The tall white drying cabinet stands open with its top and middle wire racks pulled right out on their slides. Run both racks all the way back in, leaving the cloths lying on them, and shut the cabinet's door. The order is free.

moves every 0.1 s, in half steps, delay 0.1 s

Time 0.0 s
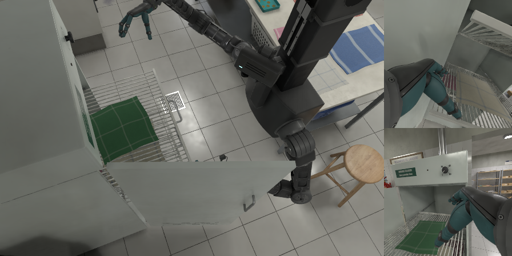C564 R450730467495565424413459472096t515488623i521606624m504606625r487607622e519782541 L508842357434554552567512573096t515512623i521394624m504394625r487393622e643844332

hold
R500494500 L500494500
R500480500e498482499 L500480500e500482500
R500466500e502464501 L500466500e500464500
R500460500e503458503 L500460500e502456501
R500470500e502466501 L500470500e502466501
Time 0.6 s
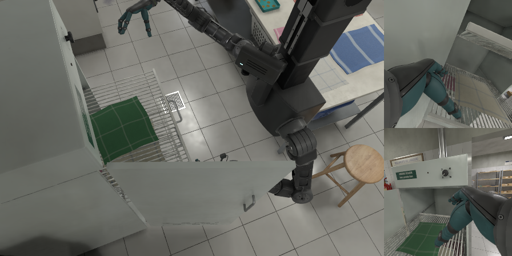C564 R450725467495565424413459472096t515488623i521606624m504606625r487607622e519778540 L508836357434554552567512573096t515512623i521394624m504394625r487393622e643840332

R500484500e502482501 Le500482500
hold
L500500500
hold
hold
R505510489506504502500t500504501i500496501m500495500r500495500 L514512504495504502500
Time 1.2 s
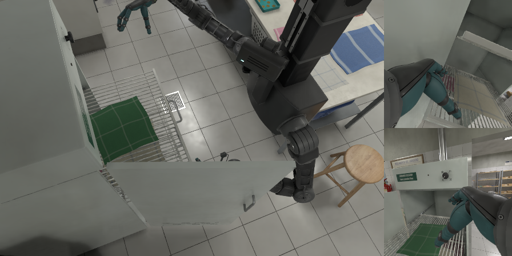C564 R450722467495565424413459472096t515488623i521606624m504606625r487607622e519774541 L508833357434554552567512573096t515512623i521394624m504394625r487393622e643836332

R510520476513508506500 L530528506489508506500
R517534461522512510500t500504501i500493501m500495500r500495500 L551548509479512508500
R522546450527516514500t500507500i500494500m500495500r500495500 L564562513473516512500
R529560443528516521500t500506500i500495500m500495500r500495500 L579572515468520514500
R535572439528514525500t500505500i500496500m500495500r500495500 L589578515463524514500
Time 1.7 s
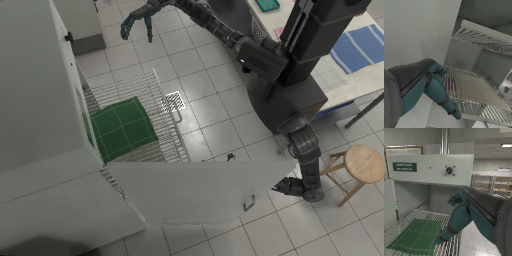C564 R453729459483574435414457473090t515494624i521597626m504600625r488600622e522772543 L517843359435557550572526564096t515512623i521394624m504394625r487393622e655831333

R539578436525506528500t500505500i500495500m500495500r500495500 L593580512461526514500
R539576436521498531500t500506500m500495500r500495500 L591578511462526512500
R541574437517490531500t500505500i500496500m500495500r500495500 L594576510464524513500
R541574437511480529500t500505500i500495500m500495500r500495500 L597574507465522511500
R540570439507472525500t500505500i500495500m500495500r500495500 L598570501467522510500
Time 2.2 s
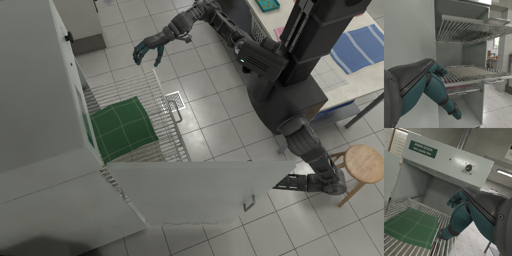C564 R462749443460578452427441466073t515503624i521591625m504592625r488592622e531768550 L542864362438566543578553533096t515512623i521394624m504394625r487393622e676819339

R538564442503466523500t500505500i500495500m500495500r500495500 L591564496469520511500
R539560450500462520500t500505500i500495500m500495500r500495500 L592562490469520511500e532476542
R544560458499458517500t500505500i500495500m500495500r500495500 L600564487471518511500e526478540
R549556469498456514500t500505500i500495500m500495500r500495500 L605562478474518510500e520480528
R555556478497456512500t500504500i500495500m500495500r500495500 L605556469477516512500e514484517
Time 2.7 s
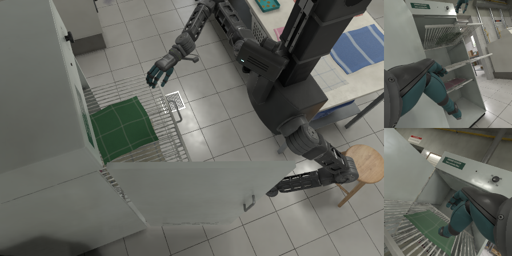C564 R473766428461571442455430445058t515510624i521583625m504584625r488584622e538756553 L568882360438571534575566501096t515512623i521394624m504394625r487393622e686811351

R563558490497454512500t500504500i500495500m500495500r500495500 L604550462479514513500e509490508
R570560500497454512500t500504500i500495500m500495500r500495500 L604546456482512512500e506494502
R572564510498456510500t500504500i500495500m500495500r500495500e512466498 L602536446484510511500e502494494
R575566513498458510500t500504500i500495500m500495500r500495500 L601528439487508510500e500494489
R572572514499462508500t500504500i500495500m500495500r500495500 L595516428488504508500
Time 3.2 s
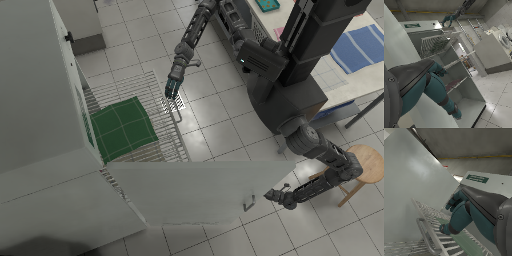C564 R491782426480567428489426434044t515517624i521575625m504576625r488576622e541750554 L596895349434569528566572479096t515512623i521394624m504394625r487393622e688808353

R568576514499468508500t500504500i500495500m500495500r500495500 L586506418491500505500
R556580507502480510500t500504500i500495500m500495500r500495500 L566490404492496503500
R540578493504492511500t500504500i500495500m500495500r500495500 L540478393493494501500
R502554481506508507500t500504500i500495500m500495500r500495500 L509466388496494500500
R461522474507520505500t500504500i500494500m500495500r500495500 L483458390498492499500
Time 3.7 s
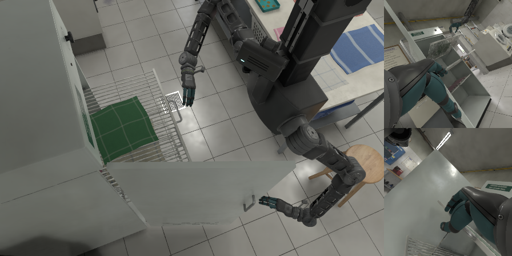C564 R506801428491566425510426434031t515522624i521568626m504569625r488569622e540753554 L615896328430568523563573473096t515512623i521394624m504394625r487393622e688806346

R440502472504524502500t500505500i500494500m500495500r500495500 L457452398499494497500
R439498474502524496500t500505500i500494500m500495500r500495500 L440448408
R428500469500526496500t500505500i500494500m500495500r499496500 L424444419499500497500
R411500459496530494500t500505500i500494500m500495500r499496500 L413442429
R396500453495532491500t499505500i500494500m500495500r499496500 L404440445501504498500
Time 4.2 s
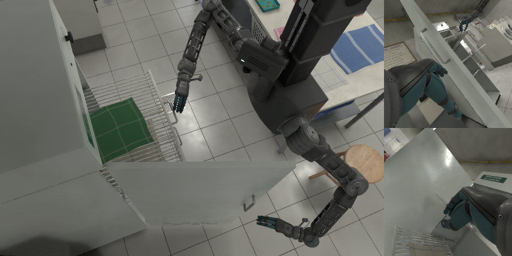C564 R493806420476568430497428431015t516529624i521558626m504560625r488559621e535770552 L605882299431570519565571475096t515512623i521394624m504394625r487393622e685802332

R389500449493532491500t499505500i500494500m500495500r500496500 L400438459501506498500
R383500447492528492500t500505500m500495500r500496500 L396438472501508498500
R383502449492526494500t500505500m500495500r500496500 L393438484501512498500
R384502450493524497500t500505500 L391438500501514498500
R384502450494522499500t500505500 L392438512498514499500
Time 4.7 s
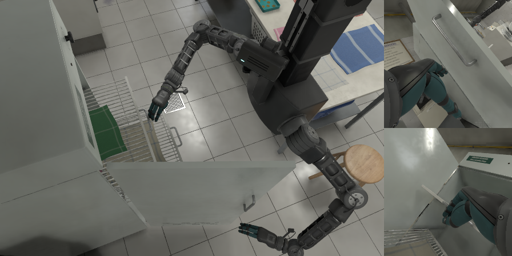C564 R464806407463565434474424440000t515537625i521550626m504552626r488552621e524798536 L578866289434571524565570471096t515512623i521394624m504394625r487393622e677798317

R386500450493518501500t500503499i500498499m500499499 L406446526498514499500
R386500450493516501500t502516494i499491496m500495498 L419456537498516499500
R386500452495516502500t503525488i499485493m500493496 L441468540498512499500
R386500452495516502500t502516494i499490496m500496498 L463480534498508499500
R397500457497514503500t501505498i499496498m500500499 L483492523500506500500
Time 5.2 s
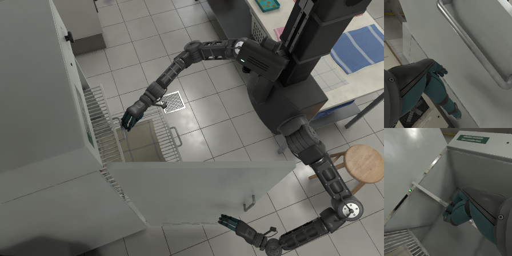C564 R433806394452561437465421450000t514543623i522550625m504548624r488549620e512809511 L555852297439573531562568461096t515512623i521394624m504394625r487393622e668793305

R411500463497512501500t501500500i498499500m500501501
R432498475497510501500t500500499i500498499
R453500482500508500500
R468500488500506500500
R475500491
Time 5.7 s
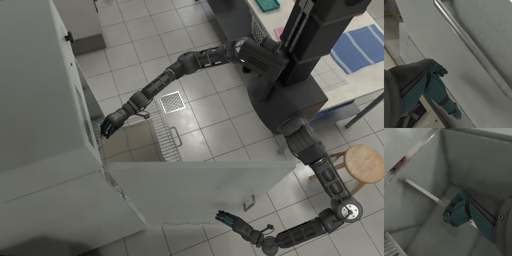C564 R412806385446560441460420456000t514541623i522550625m504549625r488549620e505807493 L553851299440573533561568459096t515512623i521394624m504394625r487393622e667793304

R485498494t501503500r499503502
R490500498
Rm500501500
hold
hold
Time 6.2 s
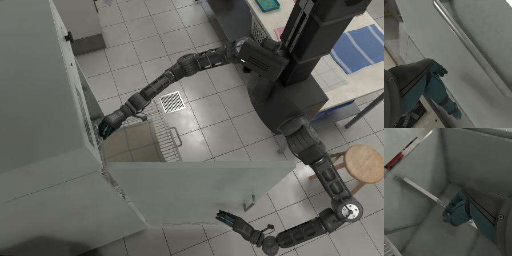C564 R409805384444559442460419457000t515541624i522551625m504548624r489544619e505808490 L553852300440573533561568459096t515512623i521394624m504394625r487393622e667793304

hold
Rt501504499i499497499
L492498499
hold
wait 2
R512496507502496501500
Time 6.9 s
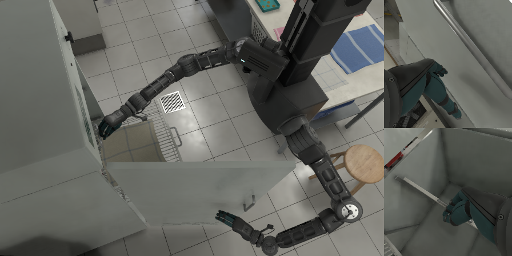C564 R409806384444559442460419457000t515541624i521551625m504548624r489544619e505808490 L553852300440573533561568459096t515512623i521394624m504394625r487393622e666793304

R536496518501494503500 L494498498
R564504528503488503500
R587518536506484502500t500503499i500497499
R601532539506482502500 L502500501
R605544539506480501500
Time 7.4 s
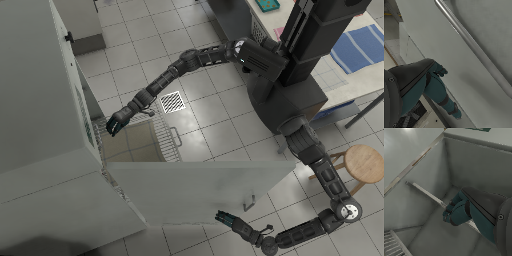C564 R421807389447559439466419452000t515541624i521551625m504549625r487551622e509810502 L552851299440573533561568459096t515512623i521394624m504394625r487393622e666793304

R606556537509480500500
R602562536508482497500
R601568533508482497500
R599570534506480496500
R596572535506480496500
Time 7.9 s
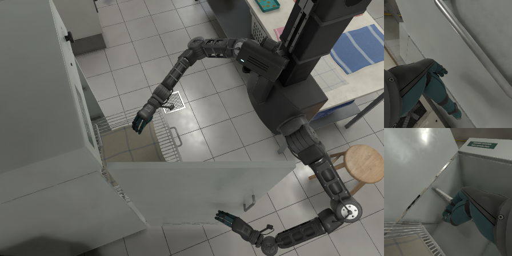C564 R449821399457563436474423442000t514541624i522551625m504549625r487551622e520810522 L552851299440573533561568459096t515512623i521394624m504394625r487393622e666793304

R593572536505482493500
R595572537506484492500t501503499i499497499
R592572538504484491500
R590572539504484491500
R589574541503486488500
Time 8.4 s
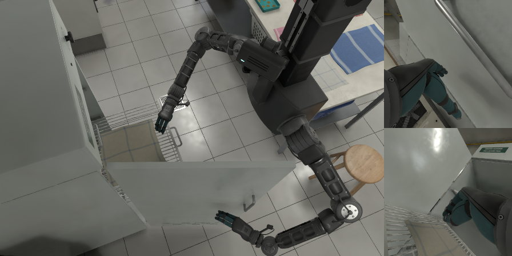C564 R475841409471568433480427434000t515541624i521551626m504549625r487551622e530805536 L552851299440573533561568459096t515512623i521394624m504394625r487393622e666793304

R588574543502488486500
R587576545502488486500
R582576547503490484500
R577580549504494482500
R566588544503498484500
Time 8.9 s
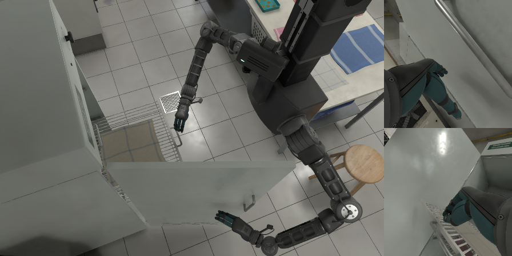C564 R496859419486572432479431431000t515541624i521551626m504549625r487551622e537801543 L552851299440573533561568459096t515512623i521394624m504394625r487393622e666793304

R545592537500500489500
R498564510497504497500t501502499
R454530484497508503500
R437508475498510506500
R439502475498510506500i500498499
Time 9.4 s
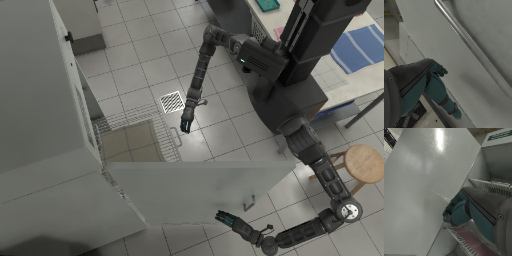C564 R505879427492573432473433431000t515541624i521551626m504549625r487551622e540808541 L552851299440573533561568459096t515512623i521394624m504394625r487393622e666793304

R434502471498512506500
R413502464497514507500
R395500454494516508500
R386500450494518508500
R384500452495518507500
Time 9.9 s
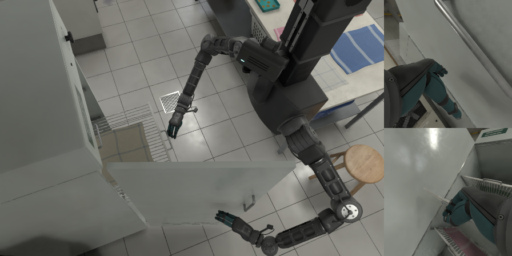C564 R483880417479569431469428438000t515541624i522551625m504549625r488549621e537817531 L552851299440573533561568459096t515512623i521394624m504394625r487393622e666793304

R384500452493518506500
R382500451493520506500
R384500450496520505500t501503499i499497499
R386500450498522504500
R384500450499522502500
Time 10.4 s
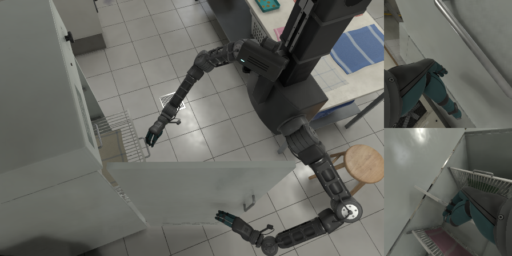C564 R455880405465564431463423447000t515541624i521551625m504549625r488549621e528826509 L552851299440573533561568459096t515512623i521394624m504394625r487393622e666793304

R384498450504522500500
R384496452511524496500
R389496454517524490500
R400496459523524488500i500497499
R424494469524520489500
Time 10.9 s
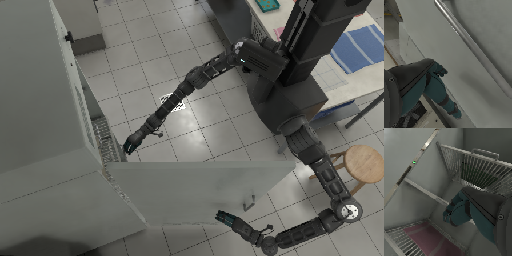C564 R424880392453567442452426453000t515541623i521551625m504549625r488548621e517824479 L552851299440573533561568459096t515512623i521394624m504394625r487393622e666793304

R448494479520516489500
R465496489515512491500
R477496492511508494500
R486496496508504497500
Rt500503499
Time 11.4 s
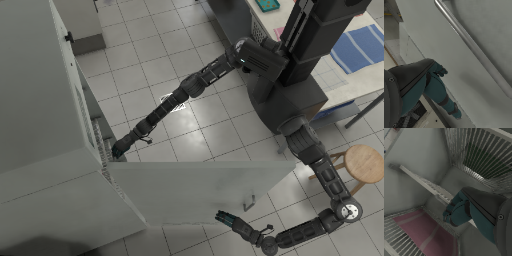C564 R409879386453580462438439450000t515541624i521551625m504548624r488547620e512815461 L552851299440573533561568459096t515512623i521394624m504394625r487393622e666793304

hold
hold
R509502504492496503500i500499500m500504502r499507503 L488496517499502502500e502508505
R526504511483490508500t500490502i501512503m499518505r498520506 L483494534497504501500
R554506526475484513500t500465503i501536503m499536505r496538506 L486496548497506501500
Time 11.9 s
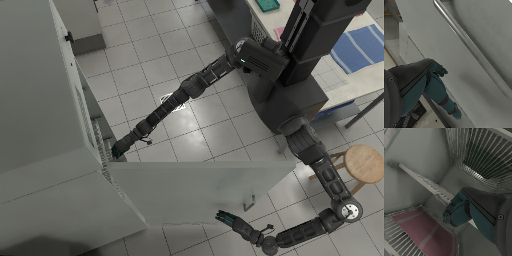C564 R409879386453580464438440450000t515540624i521550625m504546623r488545619e512816462 L553851300440573533561568459096t515512623i521394624m504394625r487393622e666793305

R578512547470482513500t501452500i500548499m500552500r499547501 L491498555
R583518575472484514500t500459497i499537497r502535498 L491500560
R568518599479488513500i499522495m501523496 L488502562501502503500
R544518615488494508500r501511497 L485502581501502503500
R523520623498500506500 L481502594501498503500i503497499
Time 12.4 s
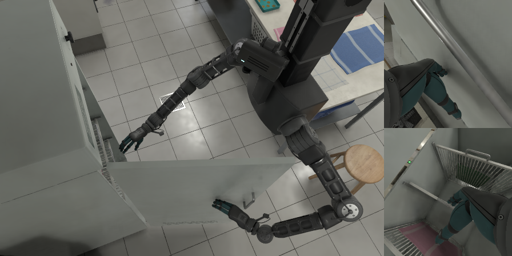C564 R426882400450562440453422459096t515490624i521602625m504603626r488600624e522827487 L549850314440572534558569457096t515512623i519396625m504394625r487393622e668794306

R510522622502504505500 L477502603501494503500
R502522621504508502500 L470502603502490501500i502497499
R497520621504510500500 L467500601502488501500
R495518622506512501500 L465500600502488501500i501496499
R495516622504514500500 L461500601504488502500
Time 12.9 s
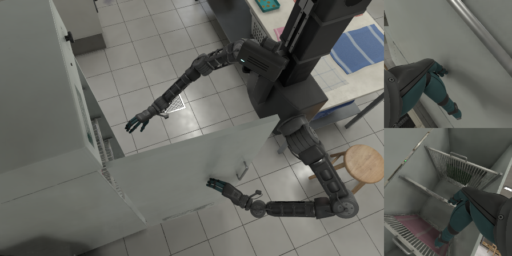C564 R428887433445562443453421460096t515487623i521601626m504606625r487607622e528826508 L542851340437571531560570462096t515512623i522395625m504394625r487393622e669801311

R497516621504514500500 L454500600504486502500
R497512621502516501500 L448500595504488502500
R500510620502516501500 L443500591504488502500i500498499
R502508610500516500500 L438498587503490503500
R503506597500514500500 L435498585506492502500i499500500
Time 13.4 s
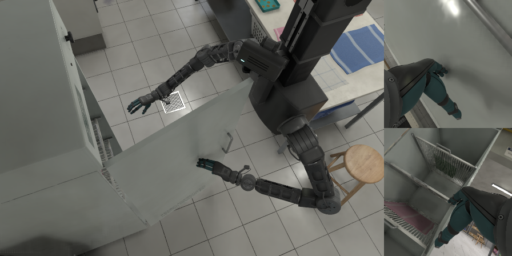C564 R428891466438563453448422464096t515487623i521601626m504606625r487607622e533823520 L529851366432569525563572471096t515512623i522393624m504394625r487393622e660817317

R503504573500510500500 L428500580504494502500
R501502548500508500500 L422500573503496503500
R499500523 L417498566e406548531
L416498562503500503500e401538527
L411498555e401532531
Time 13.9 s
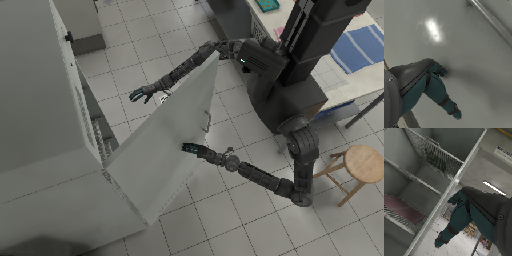C564 R428892484434563459445422469096t515487623i521601626m504606625r487607622e536822525 L509851387429567523563575477096t515512623i521394624m504394625r487393622e638834328

L408500551501502503500
L404500545501504503500
L401498537502504505500i501500500
L399498530
L399500526503504503500
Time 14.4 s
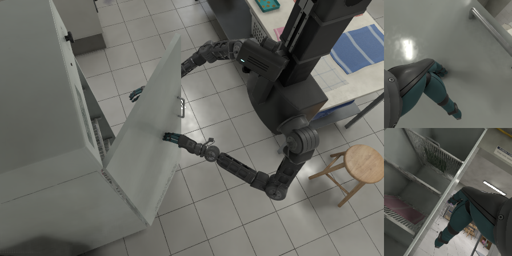C564 R428892483434563459445422469096t515487623i521601626m504606625r487607622e536822525 L484850399427564525559577477096t515512623i521394624m504395625r487393622e612840337

L396500518502504505500
L395500511502504505500i499500500
L397498505
L404498500502502501500
R500500500 L413498495
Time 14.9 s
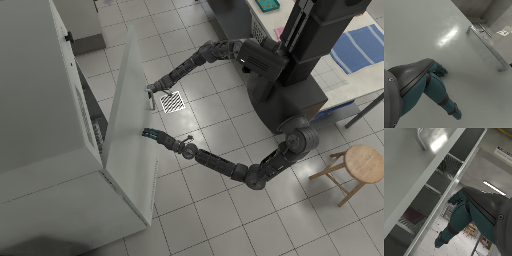C564 R428892483434563459445422469096t515487623i521601626m504606625r487607622e536822525 L456850404426560529556580477096t515512623i521394624m504394625r488394622e588837348

L424498493
L436498492
L444500489499500497500
L450500489500498496500
L457496488
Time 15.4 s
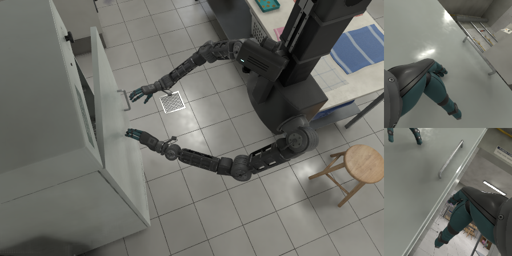C564 R428892483434563459445422469096t515487623i521601626m504606625r487607622e536822525 L437849402426561530556580476096t515512623i521394624m504394625r488393622e570827356

L463498490500498496500e462466507
L467498490500498496500e463464504
L470498489500498496500e469466506
L475498493499498497500e474470510
L478498495499498497500
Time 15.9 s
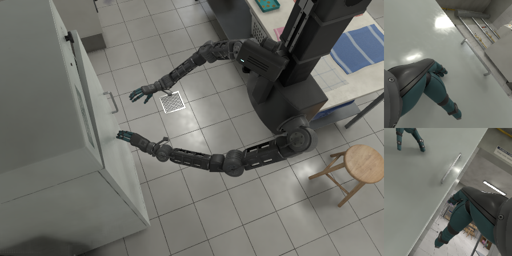C564 R428892483434563459445422469096t515487623i521601626m504606625r487607622e536822525 L427849399428563528559578478096t515512623i521394624m504394625r488393622e560818358

L485498495499498497500
L491498496499498497500
hold
hold
Lr498499500
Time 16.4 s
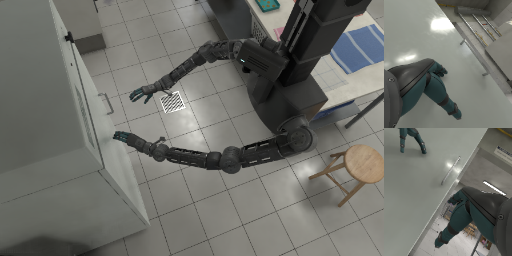C564 R428892483434563459445422469096t515487623i521601626m504606625r487607622e536822525 L423848398428564527561576478096t515512623i521394624m504394625r489394622e556814360

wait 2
L510502502501502503500r497499500
L523504508500506504500r497498500
L545506517500508509500r499499500e537536466
L565506526500510511500r501500500
L586512538500512511500
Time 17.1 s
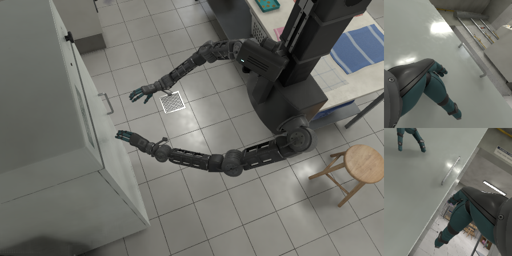C564 R428892483434563459445422469096t515487623i521601626m504606625r487607622e536822525 L428849400427561529557579476096t515512623i521394624m504394625r486392622e560819357

L596512544498514510500r501501500
L592512544496512509500
L579510539497510507500
L559508530498508506500
L540504519497506503500
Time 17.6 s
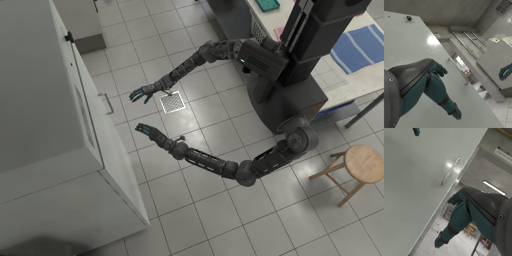C564 R428892483434563459445422469096t515487623i521601626m504606625r487607622e536822525 L451852411425556536547582469096t515512623i521394624m504394625r487393622e579833350

L519502511
hold
hold
L500500500
hold
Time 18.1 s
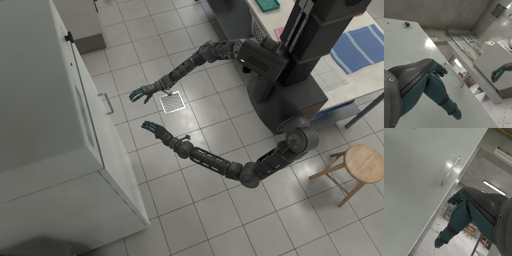C564 R428892483434563459445422469096t515487623i521601626m504606625r487607622e536822525 L457852414425556537545583466096t515512623i521394624m504394625r487393622e583835349

L500500500
hold
hold
hold
hold
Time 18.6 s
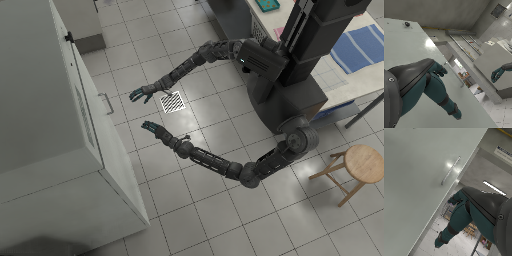C564 R428892483434563459445422469096t515487623i521601626m504606625r487607622e536822525 L457852414426556537545583466096t515512623i521394624m504394625r487393622e583835349

done
